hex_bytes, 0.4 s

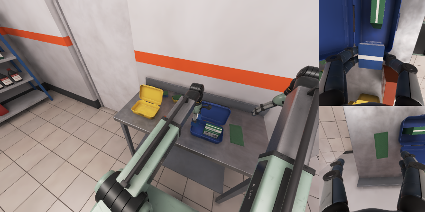R 586 477 419, 0 100 0, -90 0 43, 126, tips 0 -75 146, 12 74 147, -12 74 147. L 246 605 525, 21 98 5, -40 13 -91, 43, tips 0 30 145, 12 -30 146, -12 -30 146. Camera 729, 0 69 73, 100 0 0

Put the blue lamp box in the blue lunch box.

8007FF8008008008000008008008008008008008008008008C07B482C800800800C6D800800800800800800800800800
